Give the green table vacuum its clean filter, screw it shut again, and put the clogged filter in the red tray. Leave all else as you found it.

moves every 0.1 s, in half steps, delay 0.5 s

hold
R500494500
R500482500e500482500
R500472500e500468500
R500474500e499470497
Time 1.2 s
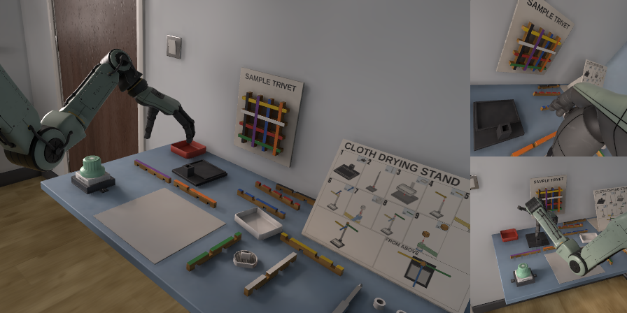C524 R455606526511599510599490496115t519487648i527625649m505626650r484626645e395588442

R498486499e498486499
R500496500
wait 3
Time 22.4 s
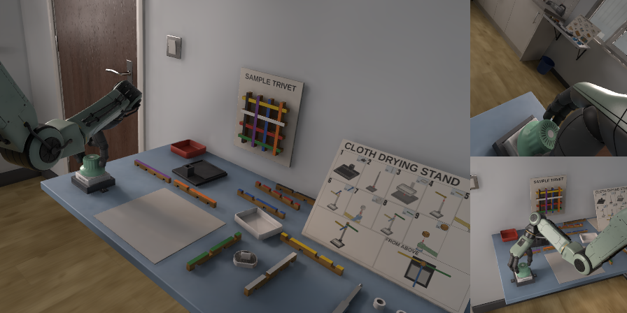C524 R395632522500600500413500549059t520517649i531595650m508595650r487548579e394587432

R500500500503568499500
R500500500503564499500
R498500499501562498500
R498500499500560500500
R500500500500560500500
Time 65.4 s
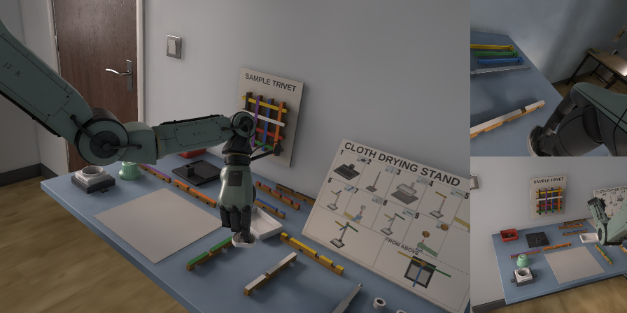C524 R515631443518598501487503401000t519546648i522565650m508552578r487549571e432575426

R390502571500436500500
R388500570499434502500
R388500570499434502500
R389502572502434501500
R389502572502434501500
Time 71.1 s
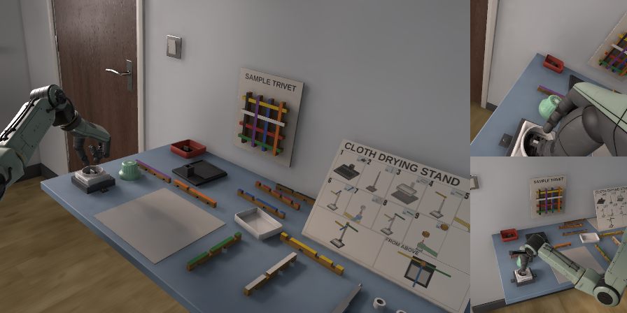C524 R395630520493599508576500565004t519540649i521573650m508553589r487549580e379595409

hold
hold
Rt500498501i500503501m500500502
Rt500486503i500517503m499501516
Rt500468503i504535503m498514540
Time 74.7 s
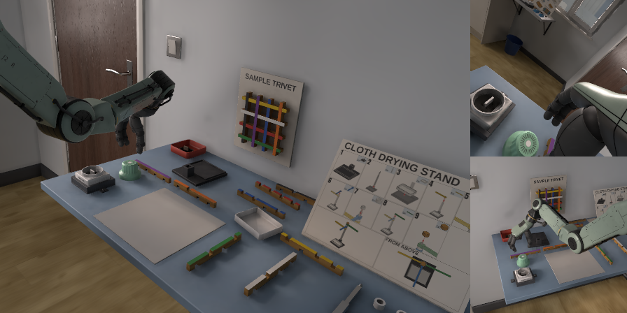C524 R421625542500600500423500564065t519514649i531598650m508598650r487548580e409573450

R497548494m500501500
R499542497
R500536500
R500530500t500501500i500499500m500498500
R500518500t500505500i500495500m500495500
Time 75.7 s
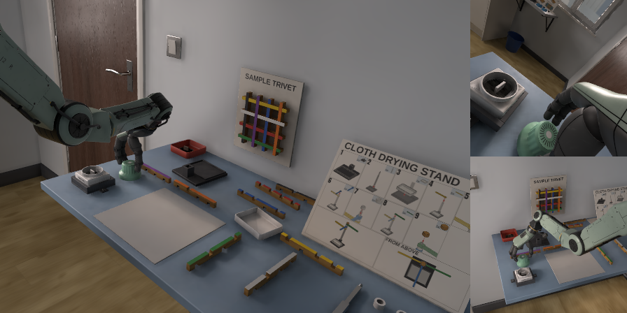C524 R420643540500600500423500564063t519515649i530597650m508597650r487548580e408574449

Rt500500499i500499500m500499500
Rt501513498i500494499m500494498r500500498
R501496498t502525495i499489497m500487496r500500496
R500480500t503534492i498484496m500484495
R498460499r500500496
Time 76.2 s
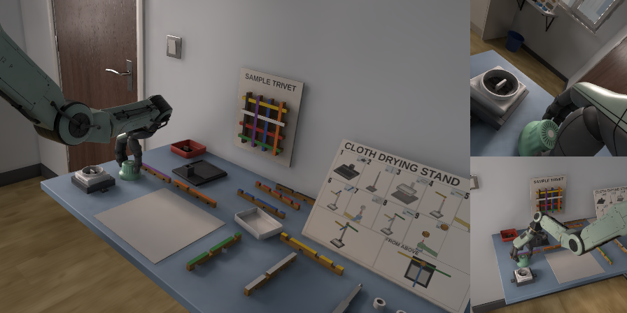C524 R420643541500600500423500564049t520521649i531589650m508590650r487548580e408574449

R495446497499498502500t503534491i498483496m499483495r500500497
R491440492499494502500t503533491r500500497
R479444484500484500500r500501497
R465454473500472500500
R443472458499458502500r500501497
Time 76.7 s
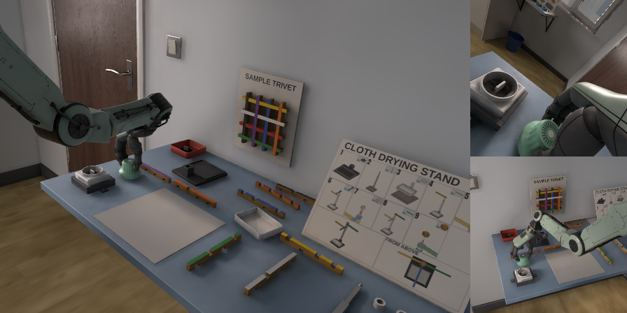C524 R420639540500600500423500564046t520523649i531588650m508588650r487548575e408575448

R425486446497446501500
R420498443498442499500r500501497
R426504448499446502500
R444504461499458502500
R465502473497472501500r500501499
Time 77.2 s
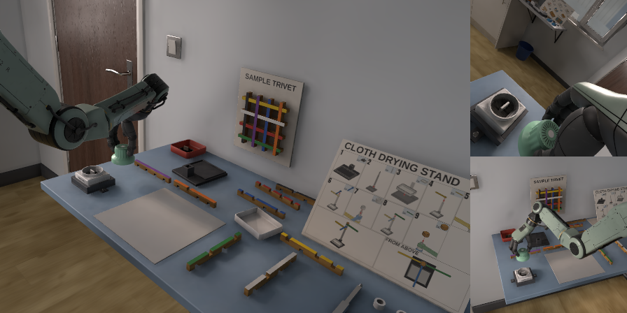C524 R412626534500600501411500546045t520523649i531587650m507588650r487550571e405577447

R483502486497486501500
hold
R498500499
R498498499499500502500
hold
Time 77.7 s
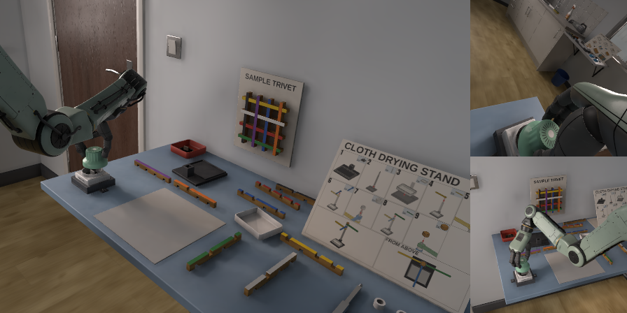C524 R395626522501600501400501505045t520523649i531587650m507588650r487551568e398580445

R500502500
R499512502
R499522502
R500522500
R500516500
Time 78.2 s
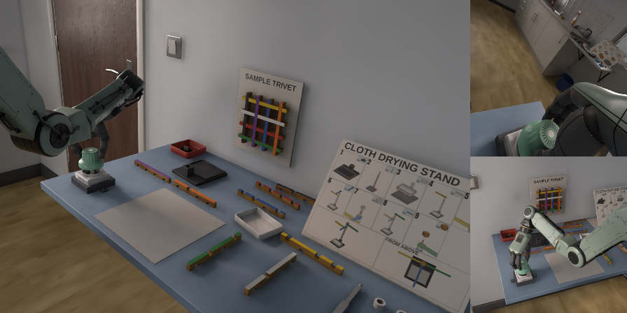C524 R394626521500600500400500504045t520523649i531587650m507588650r487551567e398580445

R500508500
hold
hold
R500504500500520500500
R500504500500542500500
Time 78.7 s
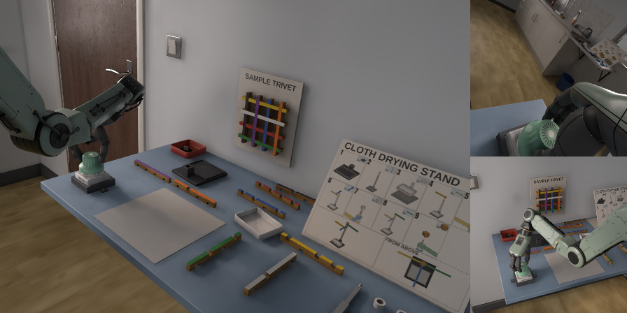C524 R394631522500600500400500504045t520523649i531588650m507588650r487551567e397580445

R499502497499564502500
R501504498499582502500
R501504498500586500500
R499504497500584500500
R500504500502582501500
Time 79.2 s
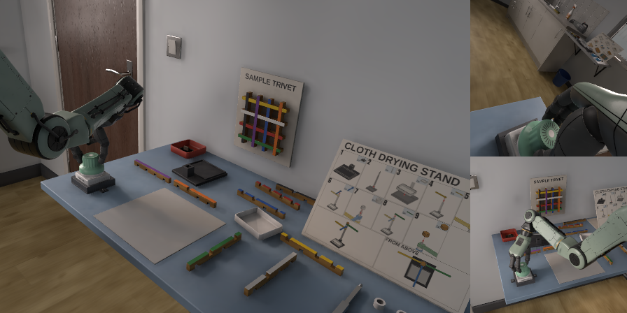C524 R394631522500600500402500519045t519524649i531587650m508588650r487551567e397583441

R500504500502578501500
R497502501501574498500t507534491
R497502501501570498500
R498502499501566498500
R498502499500564500500
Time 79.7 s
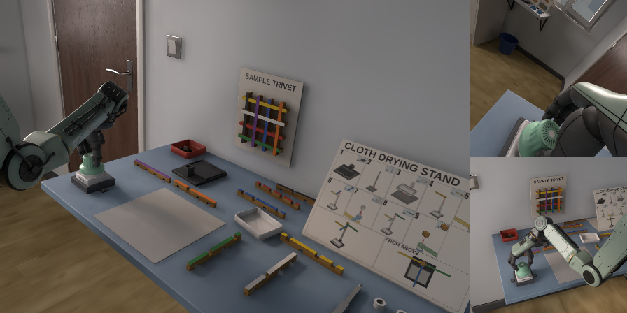C524 R395631522500600499443501582045t517523648i531587650m507588650r487551567e389592421

R497502501502562501500
R497502501501562498500
R497502501501562498500
R497502501500562500500
R497502501500564500500
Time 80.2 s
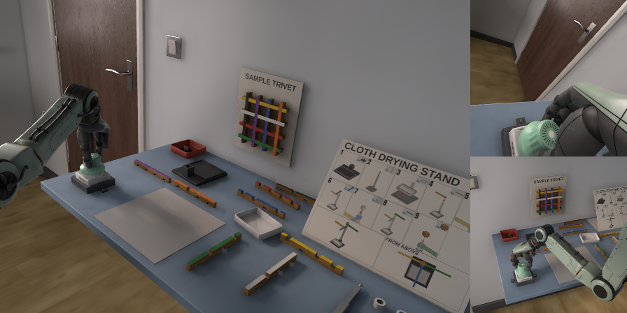C524 R395631522500600499505501600045t518523649i531587650m507587650r487551567e383595410

R497502501498568499500t508534491
R497502501498570499500
R497502501498574499500
R497502501498578499500
R496504502498582499500
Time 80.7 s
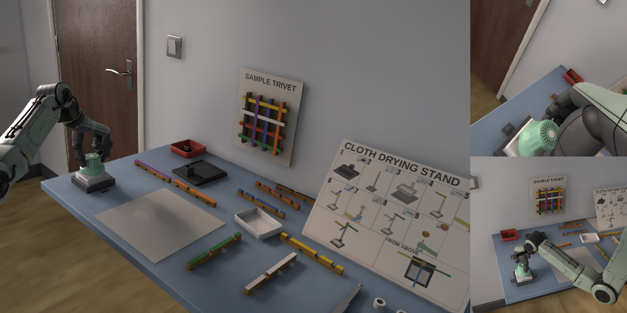C524 R395631522499600500560500580045t518523648i531587650m507588650r487551567e379595411

R496504502498584499500t505530492i497484496m500485495
R497502501498566499500t502514498i499493499m500493499
R497502501498536499500t500499500i500499500m500499500
R497502501500514500500i501500500m500501500
Rt500499500
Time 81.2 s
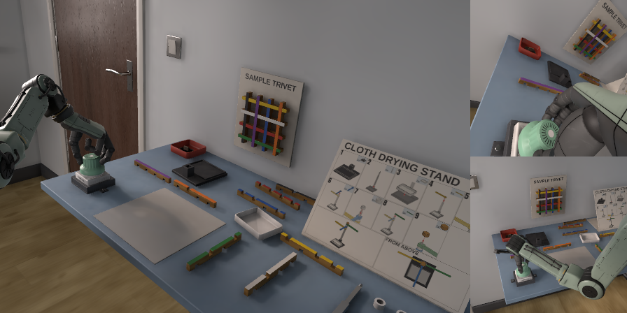C524 R395631521499600500598501521045t520524649i531587650m507588650r487551567e375590427

Rt500499500i499500500
Rt500498500i499501500m500501500
Rt500494500i499505500m500505500r500499502
Rt500495500i500506500m501506500r500498506
Rt500497500i500505500r500498509
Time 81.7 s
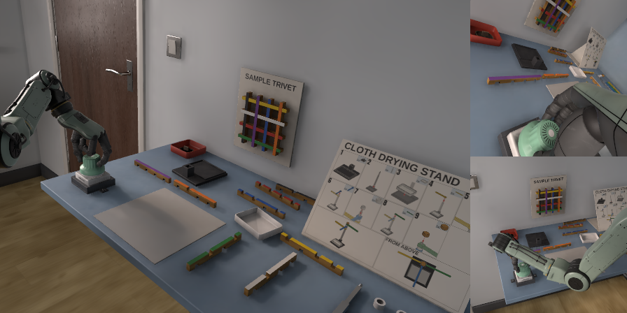C524 R394631522500600500599500488049t519522649i532590650m507590650r487551567e374587436

Rt501500500i500501500m501500500r500498508
R500500500500474500500t500501500i500499500r500499506
R500500500500438500500
R501500498500420500500i500499500r500500502
R502498497500418500500
R501500498502422501500
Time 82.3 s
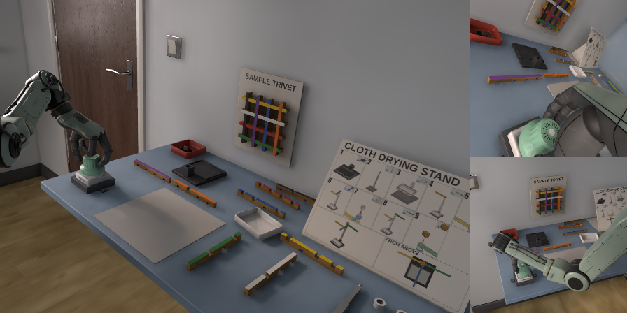C524 R394632522500600500599500489061t519517649i531596650m508596650r487549575e374586436

R500500500502426501500
R500500500502430501500
R501500498502432501500
R501500498502434501500
R501498498502438501500
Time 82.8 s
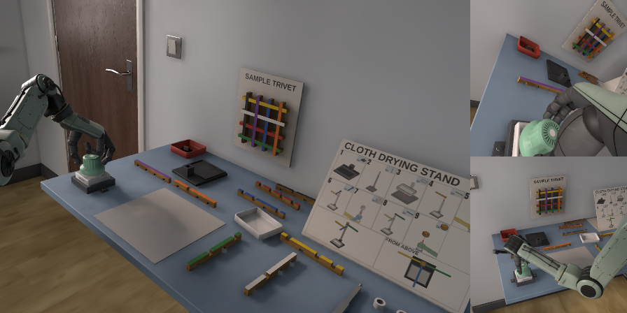C524 R394632521500600499588501548058t519518649i531595650m508595650r487548579e377593418

R501500498502440501500
R502500501502440501500
R500500500501438503500
R500498500501438503500
R502500501501438503500
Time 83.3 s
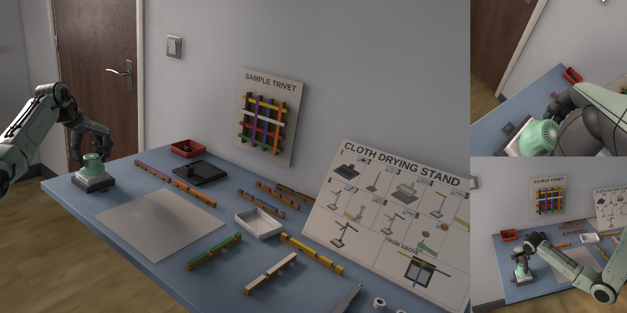C524 R394632521500600499540501591058t519518649i531595650m508595650r487548579e381595409

R502500501499434502500
R500500500499432502500
R500500500499428502500
R501500498499422502500
R502498501499418502500
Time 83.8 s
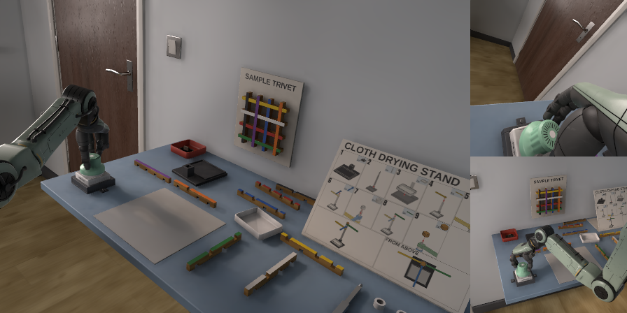C524 R394632521500600500483500598058t519518649i531595650m508595650r487548579e385595413

R502498501499416502500
R500498500499416502500t500502500i500498500m500498500
R500498500497420501500t500505500i500495500m500494500
R500498500497430501500i500495500
R501498498497460501500t500499500i500495500m500494500
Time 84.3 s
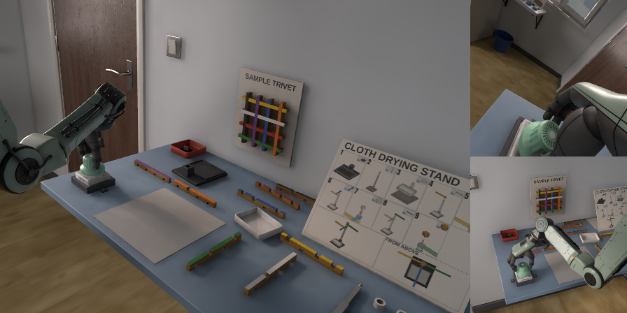C524 R394632521500600500423500564058t519518649i531595650m508595650r487548579e393589428

R498498499498488499500t500499500i500495500m500494500
Ri500494500m500499500
R501500498500502500500i500498500
R503500499500520500500t501513498i499495499m500494498r500500499
R502502501498540499500t502526495i498489497m500487496r500500497
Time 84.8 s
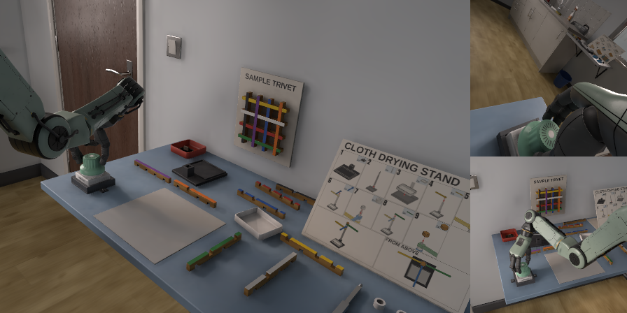C524 R395632522499600500400499498050t520520649i531590650m508589650r487548579e398579446

R498502499498562499500t503535492i498484496m499483494r500500496
R499500497500582500500t503533492r500500496
R501500498502588501500t503534492i498483496m499483495r500500497
R501502498501584498500r500500497
R498502499501580498500r500500497
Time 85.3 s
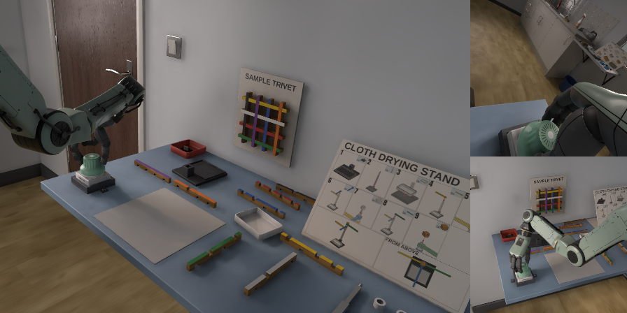C524 R395632521500600500400500507047t519520648i531587650m508586650r487548579e397581443

R498502499500576500500r500501497
R499502497500572500500t504534491r500501497
R499502497501568498500
R499502497501566498500r500501498
R498500499501564498500
